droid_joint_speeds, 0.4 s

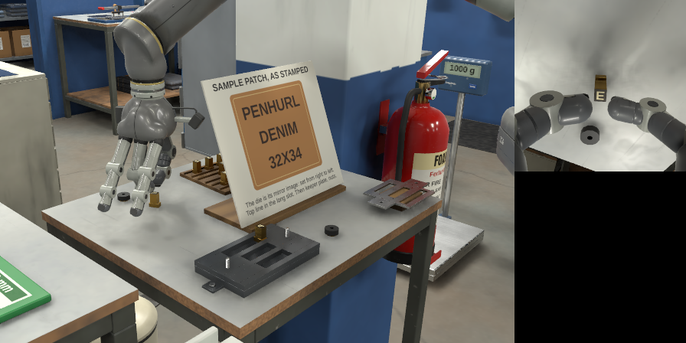R joints 16 60 -1 66 -16 63 -115, 730 -195 40, 0 0 -100, 16 99 0, 13, tips 0 -19 158, 30 125 157, 0 17 160, -30 124 157. Torso joints 790. Base. Camera 418 760 446, 11 -93 -35, -99 -12 1

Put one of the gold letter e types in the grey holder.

[0.00, 0.02, 0.00, 0.01, 0.01, -0.04, 0.02, 0.92, 0.000, 0.000, 0.000, 0.000, 0.000, 0.000, 0.000, 0.000, 0.000, 0.000, 0.000, 0.000, 0.000, 0.000, 0.000, 0.000]
